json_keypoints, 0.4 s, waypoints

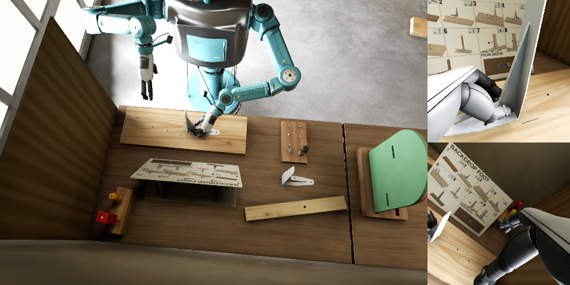R 517 -157 341, 0 0 -100, 100 0 0, 96, tips 15 -12 123, 21 106 124, 4 106 125. L 567 -2 62, 7 -67 -74, -100 -8 -1, 9, tips 15 -33 125, 22 -56 126, 4 -57 126. Base. Camera 1054 153 1294, -33 -4 -94, -14 99 1
{"right": {"points": [516.5, -157.4, 461.5, 458.5, -157.4, 341.5, 574.5, -157.4, 341.5], "thumb": [15.0, -12.0, 123.1], "index": [21.2, 105.6, 124.2], "middle": [4.0, 106.3, 125.3]}, "left": {"points": [559.5, 78.4, 150.4, 553.1, -3.4, 61.7, 581.6, -0.9, 62.0], "thumb": [15.4, -32.8, 124.6], "index": [21.6, -55.9, 125.9], "middle": [4.5, -56.9, 126.0]}, "base": [0.0, 0.0, 0.000]}

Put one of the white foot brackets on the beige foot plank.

{"right": {"points": [516.2, -157.1, 461.4, 458.6, -156.5, 341.2, 574.6, -157.1, 341.6]}, "left": {"points": [559.4, 78.0, 149.1, 546.1, -4.2, 60.1, 588.0, -0.6, 60.5], "thumb": [15.5, -24.1, 124.6], "index": [21.5, -66.3, 125.8], "middle": [4.5, -67.5, 125.9]}, "base": [0.6, 0.3, 0.000]}
